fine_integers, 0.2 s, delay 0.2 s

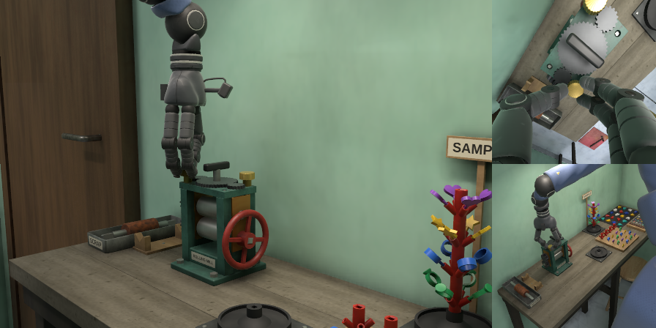R 665 54 1015, -3 -3 -100, -71 -71 5, 13, tips 0 -20 175, 15 17 177, -15 15 177. Camera 226 -844 1172, 53 83 -15, 84 -54 -1
66466,5354,101462,28622,-11875,-311,1324,0,-1953,17501,1517,1735,17739,-1517,1507,17714

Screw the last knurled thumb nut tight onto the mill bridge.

66722,5176,101528,23475,-20344,-527,48,0,851,16001,1517,-833,16548,-1517,-854,16629
